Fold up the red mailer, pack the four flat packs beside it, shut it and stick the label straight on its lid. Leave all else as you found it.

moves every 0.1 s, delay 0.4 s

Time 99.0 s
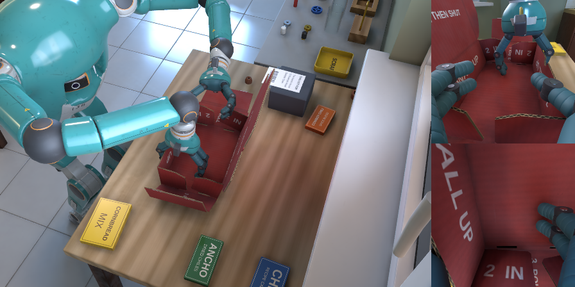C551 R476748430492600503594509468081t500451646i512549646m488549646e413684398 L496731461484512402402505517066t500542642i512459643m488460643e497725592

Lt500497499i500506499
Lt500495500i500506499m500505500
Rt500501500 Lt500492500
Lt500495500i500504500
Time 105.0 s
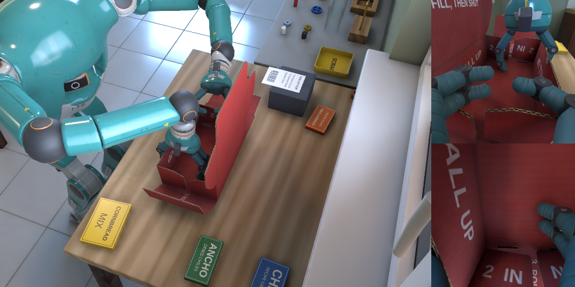C551 R477748430493600502594508468082t500451645i512548646m488553646e414685398 L497734460484513402401502517021t500519629i512482631m488479631e497726590

hold
Rt500502500i500495501m500494501 L504521495t500498500i500501500m500498502
hold
Rt500502500i500495501m500494501 L503518495t500498500i500502500m500497502
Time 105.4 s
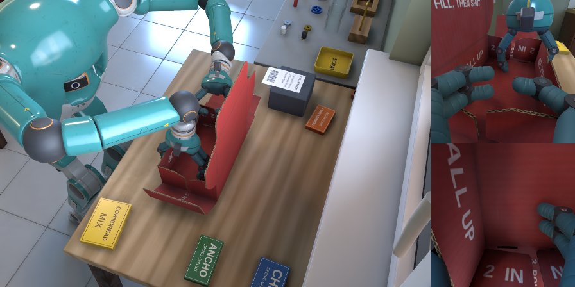C551 R477748430493600503594508468078t500455646i512548646m488552646e414685398 L498734460485513402401502516018t500518629i512483630m488484629e497726590

Ri500494501m500493502 L504513494t500494498i500505499m500500501
Ri500495501 L504509494t500493497i500506498m500501500
Rt500501500m500495502 L504507494t500494497i500505498m500502500
Ri500496501 L505506495t500496499i500504499m500501501
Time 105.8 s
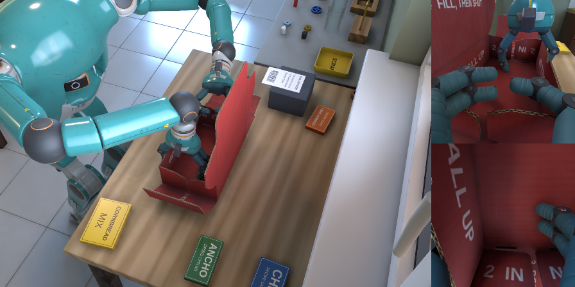C551 R477748430493600503594507468076t500456646i512547646m488551645e413685398 L498734460485513402401502516012t500516628i512486630m488487628e497726590

Rt500501500 L505507496499501504500t500497500i500503500m500501501
Rt500501500i500497501 L505507496t500497500i500503500
Rt500501500 L502502499500500500500t500505504i500496503m500496504
Lm500494505
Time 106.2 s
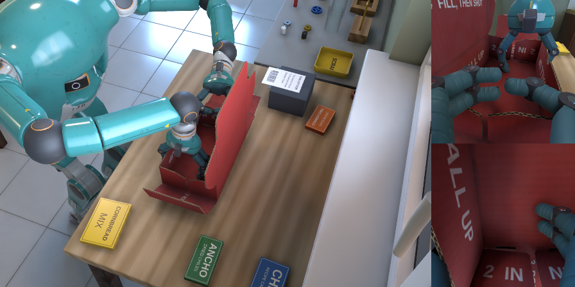C551 R477748430493600503594507468075t500456646i512546646m488550645e413685398 L499733459484514402401500517001t500509626i512491628m488490627e497726590

Lt500505503m500494505
Rt500501500 Lm500496503
hold
L503506498
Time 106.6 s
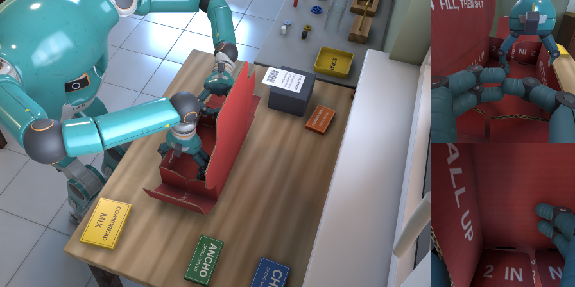C551 R477748430493600503594507468076t500455646i512546645m488550645e413685398 L499733459484513402401501517000t500507627i512493628m488493628e497727589

Rm500496501 L504513497501500504500
L506520496501501506500m500498500
L507517497
Rt500500501 L508512498m500491503
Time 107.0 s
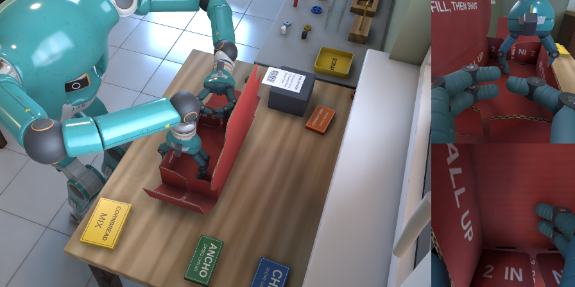C551 R477748430493600503594507468076t500455645i512546645m488550645e413685398 L499733459483513402401501517006t500512629i512489631m488488632e497727590

Rt500500501m500495502 Lm500489504
Rt500501500 L507511497m500488504
Rt500501500 Lm500487504
Lm500486505
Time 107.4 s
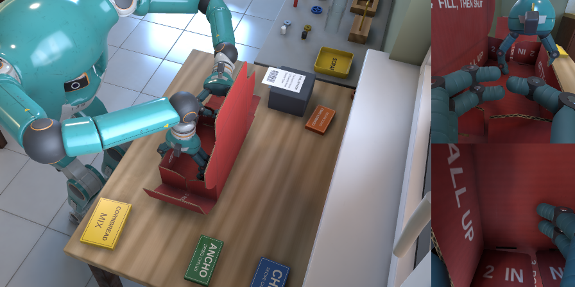C551 R477748430493600503594507468077t500455645i512547645m488551645e413685398 L499734459483512402402499517003t500512630i512489631m488495629e497729589

Lm500485505
L508511497m500485505
L509510497m500484505
L509509497
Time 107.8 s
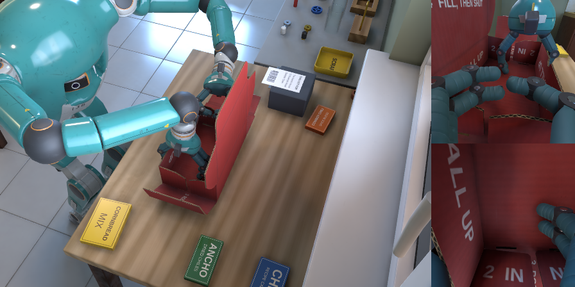C551 R477748430493600503594508468077t500455646i512547645m488551645e413685398 L499734459483513402402499517003t500512630i512489631m488495628e497728589

L509510497m500485505
L508510497
L508510497
L508510497
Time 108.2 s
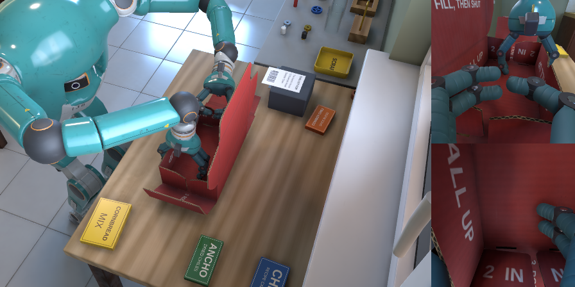C551 R477748430493600503594508468077t500455646i512547645m488551645e413685398 L499733459483513402402499517005t500512630i512489631m488492629e497728589

L508510497
L507510497m500490503
L507510497m500491503
Lm500493503
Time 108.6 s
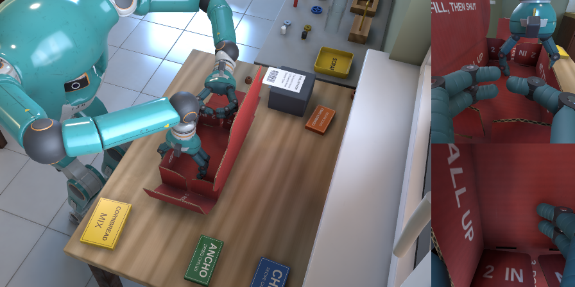C551 R477748430493600503594508468077t500455646i512547645m488551645e413685398 L500732459483513402401499517007t500512630i512489631m488487631e498727589

hold
Lm500494502
L505511498m500495502
hold
